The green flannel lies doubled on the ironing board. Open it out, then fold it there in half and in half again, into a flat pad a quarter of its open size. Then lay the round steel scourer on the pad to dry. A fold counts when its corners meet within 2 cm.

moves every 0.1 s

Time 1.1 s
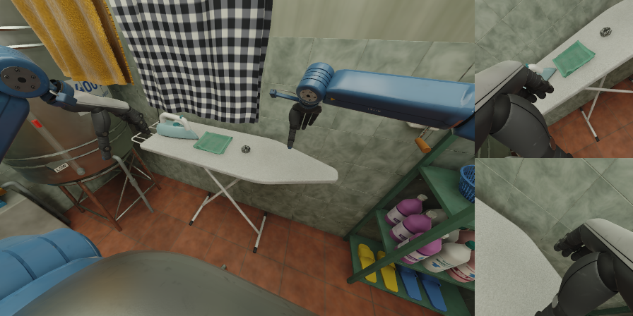C540 R559595402501600500537500593136t521485675i530648677m506649678r482650673l460647646e634533298 L401580367500600501463501407136t521516675i530351677m506351678r482350673l460353646e333592277

R501499498 L501499498
R498501496t500503501i500497501m500496500r500496500l500497501 L500505499t500497501i500503501m500504500r500504500l500503501
R493503493t500507501i500493501m500493500r500493500l500495503 L500514501501500500500t500493501i500507501m500507500r500507500l500505503
R486507489501500500500t500510501i500490501m500490500r500490500l500493504 L499526504t500490501i500510501m500510500r500510500l500507504
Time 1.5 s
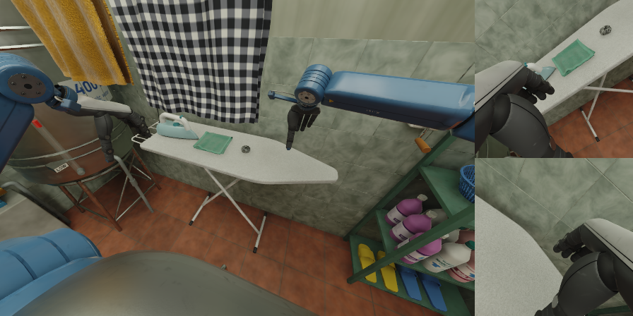C540 R557596400501600500537500593132t521490677i530643678m506644678r482644673l460644648e634533298 L401584368500600501463501407132t522510677i530357678m506356678r482355673l460356648e334593276

R480511486t500511500i500490500m500489500r500490500 L499537506502500499500t500489500i500510500m500511500r500511500l500506503
R476514483501500500500t500510500i500490500m500489500r500489500l501494503 L501545508503501499500t500490500i500510500m500511500r500511500l501506503
R474514483501500500500t500510500i500490500m500489500r500489500l501494503 L503548510503501499500t500490500i500510500m500511500r500511500l501506503e506522477
R473514484502500499500t500510500i500490500m500489500r500489500l501492503 L512543515503500499500t500490500i500510500m500511500r500510500l500505502e503510487
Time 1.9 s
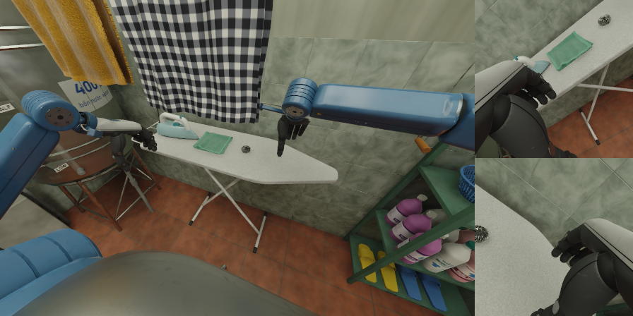C540 R547602394501600503537497593106t521503677i530629678m506630678r482630673l461635652e632535300 L402604373502600503463503407106t522497677i530371678m506370678r482370673l461365652e336603267

R474514485t500511500i500490500m500489500r500489500l500491503 L523535521503500499500t500489500i500510500m500511500r500511500l500507503e500499503
R476513488501500500500t500511500i500489500m500489500r500489500l500493503 L532524526503500499500t500488500i500511500m500511500r500511500l500507503e497487520
R479511491501500500500t500511500i500489500m500489500r500489500l500493502 L538513529t500488500i500511500m500511500r500511500l500509502e495476533
R480509493501500500500t500511500i500489500m500489500r500489500l500491501 L542505530t500489500i500511500m500511500r500511500l500511501e495466542
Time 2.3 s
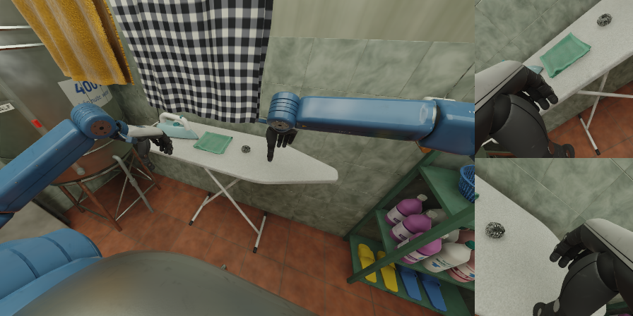C540 R536608390502600505537495593079t521516677i530616678m506616678r482616673l461625655e626537305 L416613385502600504463505407077t522483677i530384678m506384678r482383673l461375655e335597274

R481509493501500500500t500510500i500489500m500489500r500489500l500490500 L543502530503500499500t500490500i500511500m500511500r500511500l500510500e496458544
R482508494501500499500t500510500i500489500m500489500r500489500l500490500 L541502528t500491500i500511500m500511500r500511500l500510500
R484506495t500509500i500489500m500489500r500489500l500490500 L537502526t500491500i500511500m500511500r500511500l500510500
R486505495501500500500t500509500i500489500m500489500r500489500l500489500 L534502524t500491500i500511500m500511500r500511500l500511500
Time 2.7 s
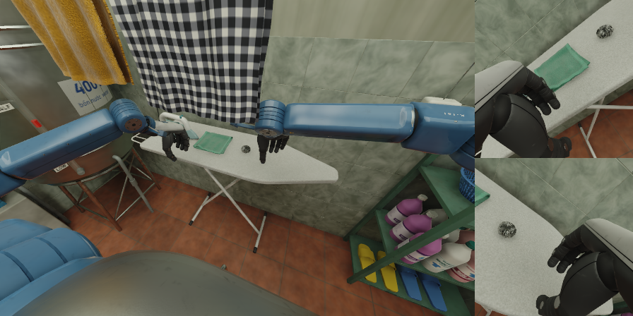C540 R530611388503600506537493593056t521527677i530604678m506604678r482604673l461613655e620538308 L430615396502600505463505407055t522473677i530396678m506396678r482396673l461387655e334576294

R488505495t500509500i500489500m500489500r500489500l500489500 L529503522t500491500i500511500m500511500r500511500l500511500
R489504496501500500500t500510500i500489500m500489500r500489500l500490500 L526503520t500491500i500506500m500505500r500505500l500511500
R489504496t500510500i500494500m500495500r500495500l500490500 L524503519t500490500i500506500m500505500r500505500l500511500
R490504496501500500500t500510500i500495500m500495500r500495500l500489500 L524504521t500496499i500504499r500503500l500508500
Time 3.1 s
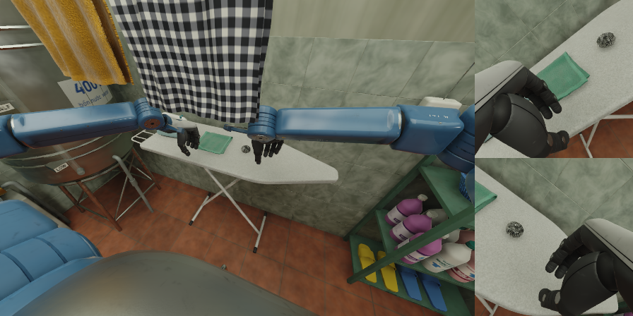C540 R524614386503600507537492592030t521540677i530590678m506591678r482591673l461598655e616540311 L443618407502600506463506407032t522460677i530407678m506407678r482406673l461403655e338549308

R490504496501500500500t500505499i500495499m500497500 L525505522t500501500i500502500m500501500r500501500l500501500
R489504496501500500500t500499500i500498500m500499500r500499500l500499500 L526507524t499500500i500501500m500502500r500502500l500501500e533456538
R488505496t500501500m500499500r500499500l500499500 L527508526t500497500i500501500r500501500l500501500
R489504497501500499500t500505499i500498499m500498499 L524508522t501485497i500508498m500505499
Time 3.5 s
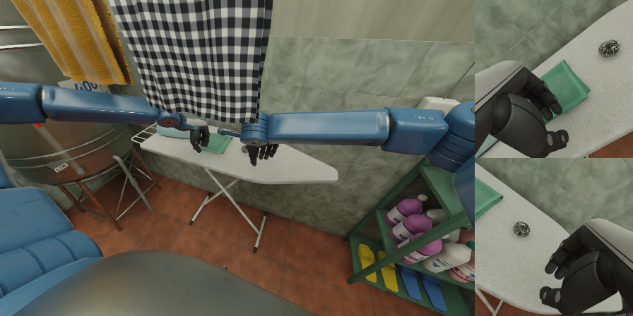C540 R519616385504600509537491592024t521543677i530588678m506589678r482589673l461593655e612541313 L454622418502600506462506408028t521459676i530410678m506409678r482408673l460405655e351529324

R492502497t500500501i500501500m500499500 L520504517t500499500i501500500m500501500
R495500497t500499500i500501500 L512501509t500501501i500498501m500499500
Rt500499500 Li500496501
Rt500501500
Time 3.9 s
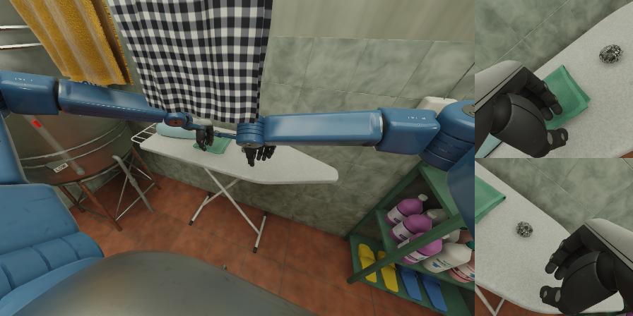C540 R517617385504599509537490592023t521544676i530588678m506588678r482589673l461592655e610541314 L458623422503600506463507407027t521458677i530410678m506409678r482408673l460406655e358524330

hold
hold
R501499499
L501498498
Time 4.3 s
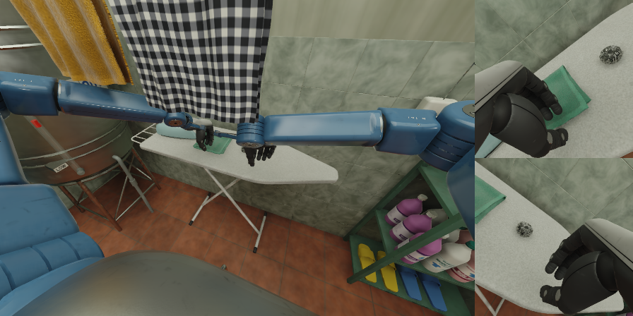C540 R517617385504599509537490592022t521544677i530588678m506588678r482589673l461592655e610541314 L458623422503600507463507407027t521458677i530410678m506409678r482408673l460406655e357525330

R501498498 L501497498
L500496498
R501498498 L500497498
hold
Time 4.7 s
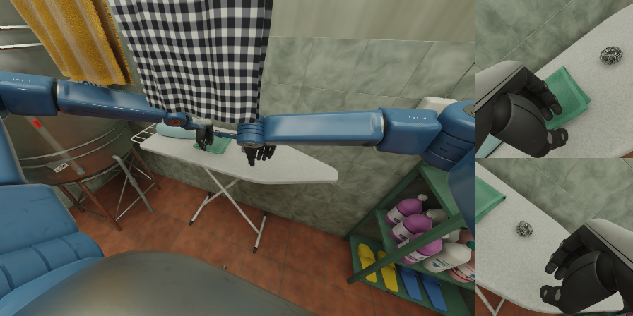C540 R517617385504599509537490592022t521544677i530588678m506588678r482589673l461592655e610541314 L458622422503600507463508407027t521458677i530410678m506409678r482408673l460406655e357525330

hold
L505502506
L510506514
L516510522
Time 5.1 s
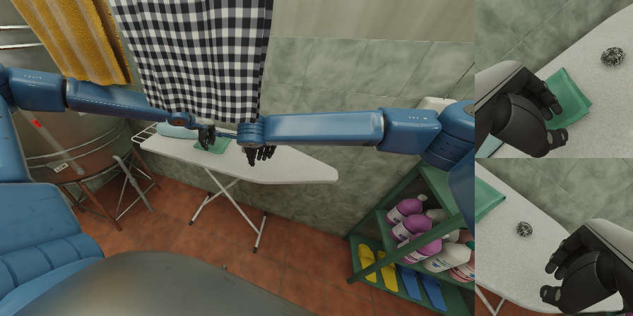C540 R517617385504599509537490592022t521545677i530588678m506588678r482589673l461592655e610541314 L460625426503600506463507407027t521458677i530410678m506409678r482408673l460406655e361523333

L519513527501500500500
L518516524
L513518517e527501522
L506516508e521500516
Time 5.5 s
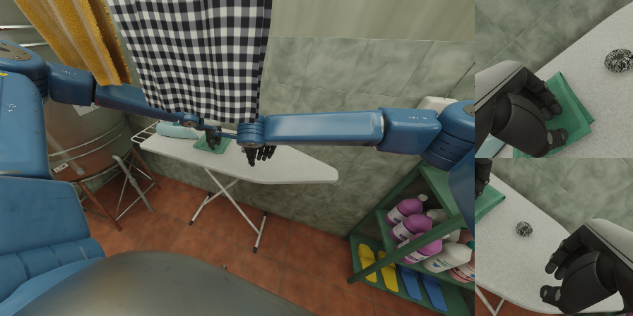C541 R517617384504599509537490592022t522545677i530588678m506588678r482589673l461592655e610541313 L467633435503600506462507408027t522458677i530410678m506409678r482408673l460406655e373521343

L501512501e513501510
L499506498
hold
hold
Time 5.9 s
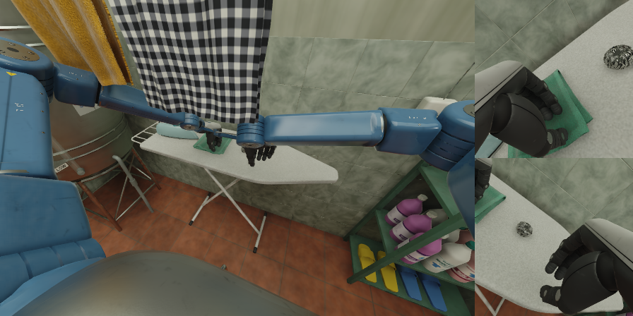C540 R517617385504599509537490592022t521545677i530588678m506588678r482589673l461592655e610541314 L467635436503600507463508408026t522457677i530410678m506409678r482408673l460406655e375521345

hold
Lt500501500
hold
Lt500501500
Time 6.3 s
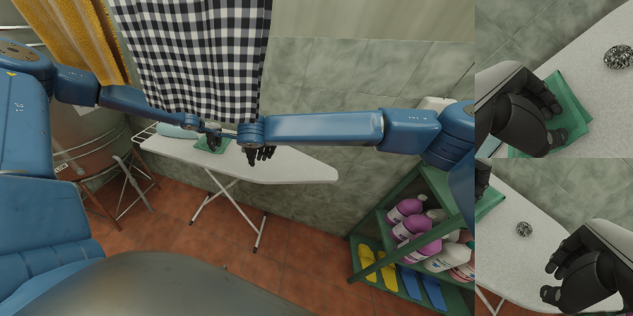C540 R517617385504599509537490592022t522545677i530588678m506588678r482589673l461592655e610541314 L467635436503600507463508408026t521457677i530410678m506409678r482408673l460406655e375521345

hold
Lt500502500
hold
hold
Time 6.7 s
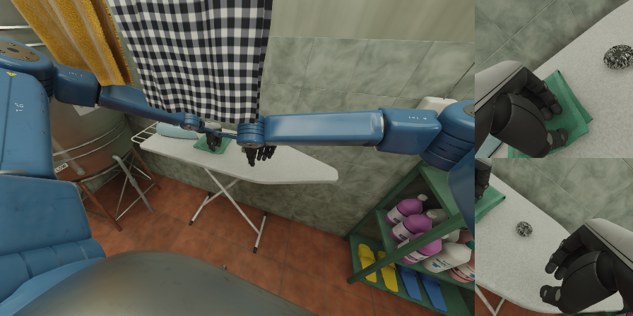C540 R517617385504599509537490592022t521545677i530588678m506588678r482589673l461592655e610541314 L467635436503600507463508408027t521458676i530410678m506409678r482408673l460406655e375521345

hold
hold
Lt499501500
hold
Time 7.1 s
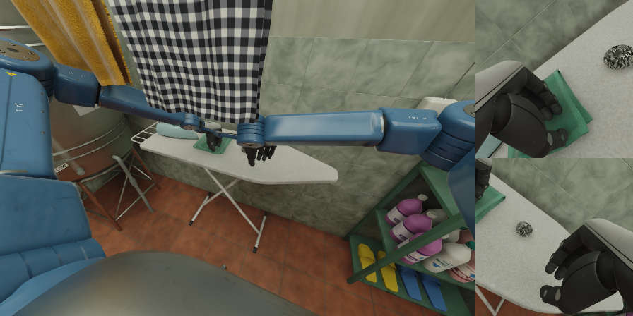C540 R517617385504599509537490592022t521545677i530588678m506588678r482589673l461592655e610541314 L467635436503600507463508408027t521458676i530410678m506409678r482408673l460406655e375521345

hold
Lt500501501
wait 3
L501501499
L501502499t499502500
L500502499
